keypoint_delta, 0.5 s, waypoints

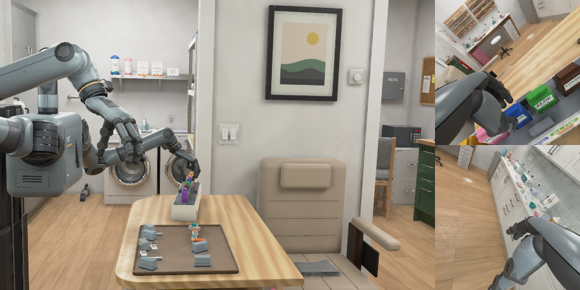R -221 163 1045, 0 100 1, 86 0 -51, 96, tips 17 -13 122, 29 106 123, 6 107 125, -18 107 121. L -121 427 2098, 4 100 -2, -100 4 3, 26, tips 16 -24 123, 25 -67 125, 6 -67 125, -14 -43 56. Base. Camera 1424, 0 13 99, 100 -3 0

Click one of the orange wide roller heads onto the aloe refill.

R500500499t500500500 L513451391492500499504500503t500502500i501496500m500495500r500502510 B500500500
